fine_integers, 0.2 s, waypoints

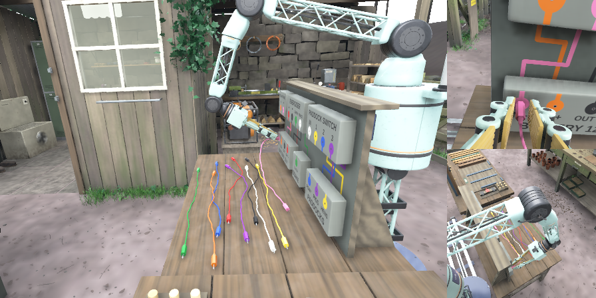R 537 -133 139, -87 8 -49, 10 100 0, 23. Camera 756 1141 494, 2 -95 -32, -100 -1 -4
53683,-13252,13910,-1016,-20862,-586,2283

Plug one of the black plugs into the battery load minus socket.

55583,-13156,15010,-980,-20863,-625,4377
